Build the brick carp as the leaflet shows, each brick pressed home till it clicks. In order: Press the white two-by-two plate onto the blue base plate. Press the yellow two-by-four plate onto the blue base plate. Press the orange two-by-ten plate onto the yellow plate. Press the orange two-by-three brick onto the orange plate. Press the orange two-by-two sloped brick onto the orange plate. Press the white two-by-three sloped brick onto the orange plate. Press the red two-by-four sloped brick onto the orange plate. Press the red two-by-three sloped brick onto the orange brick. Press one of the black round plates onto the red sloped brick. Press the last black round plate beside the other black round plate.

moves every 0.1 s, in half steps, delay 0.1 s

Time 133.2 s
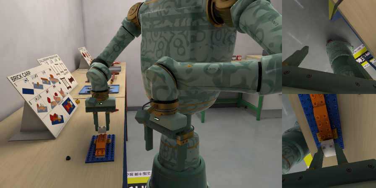C515 R459593448500600500400500490031e446540519 L511581376500600500441501580110e580518356

R499520497
R501518498
R500514500
R502512501
R500510500
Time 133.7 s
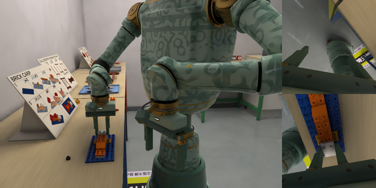C515 R459597447500600501401500490031e447541519 L511581376500600500441501580110e580518356

R500510500
R500514500
R500518500
R500520500
hold
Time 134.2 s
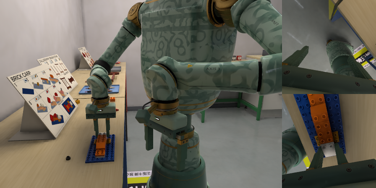C515 R459599447500600500401500490031e448541519 L512581377500600500441501580110e580518356

hold
hold
R500510500
R500504500500500500511
R500502500
hold
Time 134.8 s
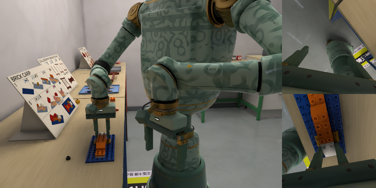C515 R459599447500600501401500490042e448541519 L511581376500600500441500580110e580518356

hold
R502494501
R500478500
R498464506500504500500
R495460535500524500500
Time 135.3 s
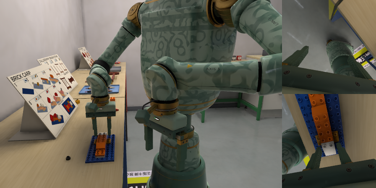C515 R459595448500600500400500491042e446540519 L511581376500600500441500580110e580518356

R491466569500546500539
R489480594500562500500
R486494605501570498500e503482604
R486500609501572498500
R486502609502574501500
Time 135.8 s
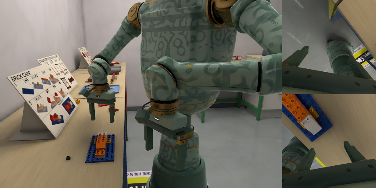C515 R455590472500600500411501546081e445534544 L511581377500600500441500580110e580518356

R486502609502574501500
R485500606501572498500
R484500608501572498500
R485500606500572500500
R487500607500572500500
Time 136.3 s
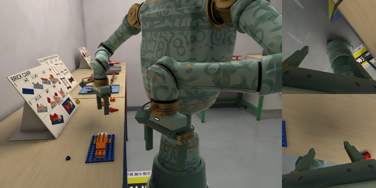C515 R451591501501600500462500593081e448516571 L511581377500600500441500580110e580518356

R487498607500572500500
R484498608500572500500
R484500608500572500500
R485500606500572500500
R485498606500574500500
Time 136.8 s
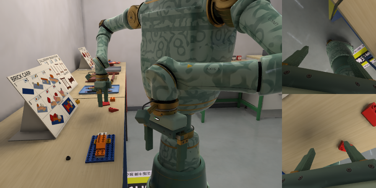C515 R446591531500600500530500596081e448484582 L511581377500600500441500580110e580518356

R485498606498574499500
R485500606498572499500
R485500599500566500500
R487502586500560500500
R490514564500544500500
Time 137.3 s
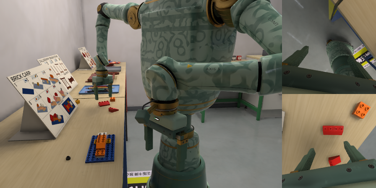C515 R442591558501600499582500558081e448466580 L511581377500600500441500580110e580518356

R494526540500526500500
R498528520500514500500
R500522507
R500512500
hold
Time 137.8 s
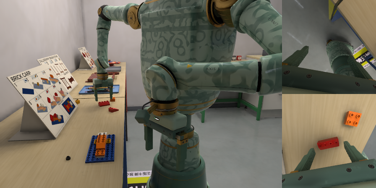C515 R442597564501600499589500546081e448471581 L511581377500600500441501580110e580518356

hold
R498510499502498501500
R497522501
R497526501500498500500
R500526500
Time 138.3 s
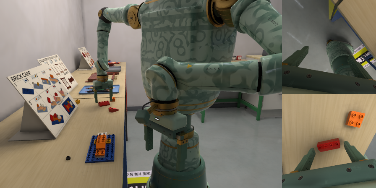C515 R441601564500600500588500548081e448475582 L511581377500600500441501580110e580518356

R500520500
R500512500
R500506500
hold
hold
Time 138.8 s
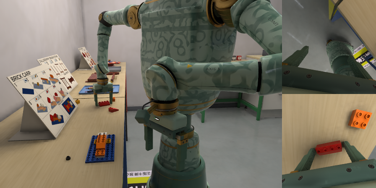C515 R441604563500600500588500548081e449479583 L511581377500600500441501580110e580518356

hold
R500498500500500500460
R500500500500500500460
R500500500500500500460
R502500501500500500490
R502500501500500500490
R500500500500500500490
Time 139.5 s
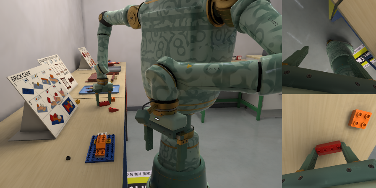C515 R441604564500600500588500548063e449479583 L511581377500600500441501580110e580518356

R500500500
hold
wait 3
R500482500
R502460497500498500500
R505442479500488500500
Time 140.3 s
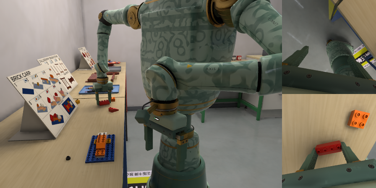C515 R441600563500600500588500548063e448474582 L511581377500600500441501580110e580518356

R506436456500476500500
R512454423500460500500
R517484398500446500500
R516498385500438500500
R515500384500438500500
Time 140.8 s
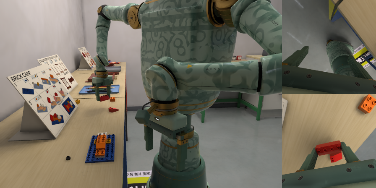C515 R444591541500600500561500579063e447475581 L511581376500600500441501580110e580518356

R516500385500438500500
R517500388500440500500
R516500385500438500500
R515500384500438500500
R515500387500438500500
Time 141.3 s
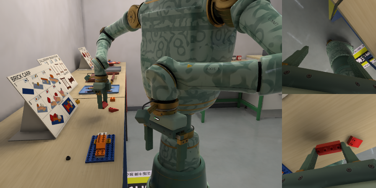C515 R449590510501600500507500600063e449508577 L511581377500600500441501580110e580518356

R515500387500438500500
R515500387500440500500
R516500385502438501500
R517500388501440503500
R515498387499440502500
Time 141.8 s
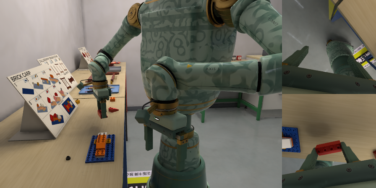C515 R453591478500600501450500586063e447533550 L511581376500600500441501580110e580518356

R515498387498438499500
R517498388500438500500
R516500385500440500500
R516500385498440499500
R516498385497438501500
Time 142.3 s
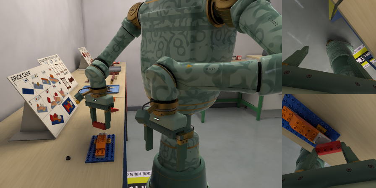C515 R457591450501600501413500549063e445539524 L511581376500600500441501580110e580518356

R517498388497440501500
R514498398497446501500
R512500409497452501500
R509512431497464501500
R506522456499476502500
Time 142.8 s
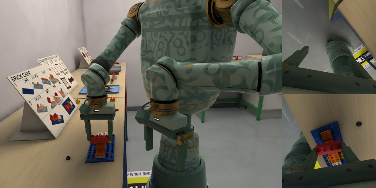C515 R462591420500600501400500496063e451537492 L511581376500600500441501580110e580518356

R502524480499488502500
R499520494
R499512502
hold
hold
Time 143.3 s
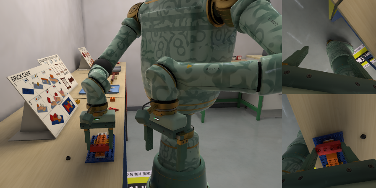C515 R462595417499600501400499490063e454537489 L511581376500600500441500580110e580518356

hold
R499504504
R499506504
R499508504
R499508502
R500510500
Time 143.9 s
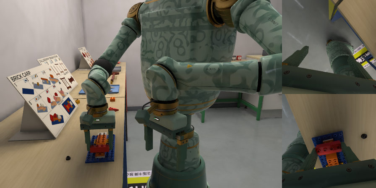C515 R462597418500600501400500491063e454538490 L511581376500600500441500580110e580518356

R500510500
R502510501
R502514501
R502518501
R502518501501500498500
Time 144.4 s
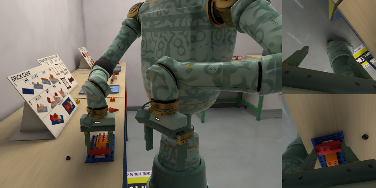C515 R462599418499600500400499491063e455538489 L511581377500600500441501580110e580518356

R501520503
hold
R501520503500500500500
hold
R501518503
R501510503
R501504503500500500511
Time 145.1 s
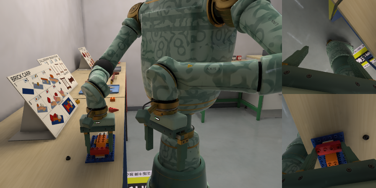C515 R462599418500600500400500490063e454538489 L512581377500600500441501580110e580518356

R502502501
hold
hold
R499494502
R499478502
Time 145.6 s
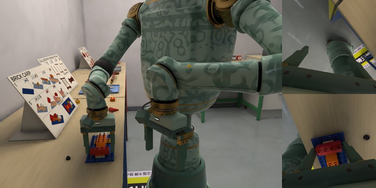C515 R462599418500600501400500490074e454538490 L511581376500600500441500580110e580518356

R500462507500502500500
R502460540500508500500
R499468579500516500475e474512572
R498482608500522500500e475516599
R498494620501526498500e477512611
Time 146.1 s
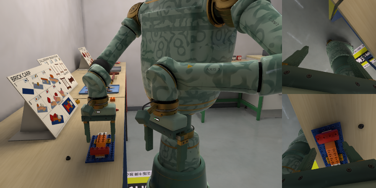C515 R461590429500600500400500499050e449540504 L511581376500600500441500580110e580518356

R498502623503528499500
R501502622503526499500
R500502624503526499500
R498502623501526498500
R500502624501528498500
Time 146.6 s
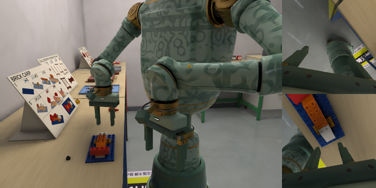C515 R461590462500600500403500524049e445537537 L511581376500600500441500580110e580518356

R500500624503526499500
R498500623503526499500
R499500621501526498500
R498500623500526500500
R499500621500526500500
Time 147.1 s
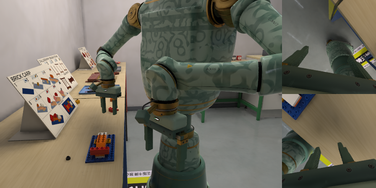C515 R460590492500600500411500545049e447524563 L511581376500600500441500580110e580518356

R498500623500526500500
R498500620500526500500
R498500613501524498500
R498500598501522498500
R499512575500516500500
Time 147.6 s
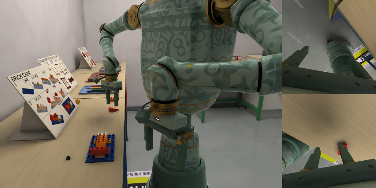C515 R459591525500600500424500565049e449492582 L511581377500600500441500580110e580518356

R500526549500510500500
R500528524500506500500
R500522507
R500512500
hold
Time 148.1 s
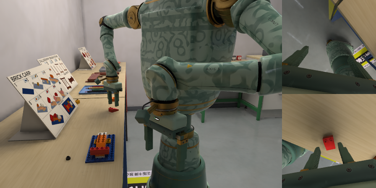C515 R459596537500600500431500572049e449486583 L511581377500600500441501580110e580518356

hold
hold
R499510502
R497520501
R497526501
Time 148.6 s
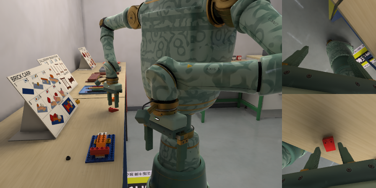C515 R459599537500600500430500572049e449488583 L511581376500600500441501580110e580518356

R500526500
R499520502
R500512500
R500506500
hold
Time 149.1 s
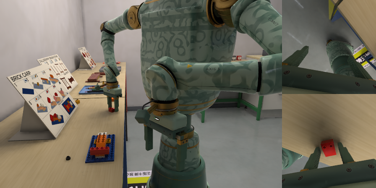C515 R458604537500600500431500572049e450493583 L511581377500600500441501580110e580518356

hold
R500500500500500500460
R500500500500500500460
R500500500500500500468
hold
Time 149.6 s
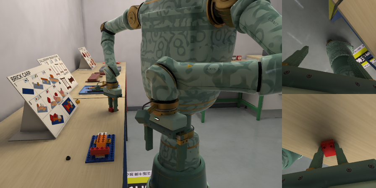C515 R458604537500600500431500572031e450493583 L511581377500600500441501580110e580518356

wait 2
R501480498
R501456498500498500500
R500430500500490500500
R499416497500480500500
R496438492500458500500
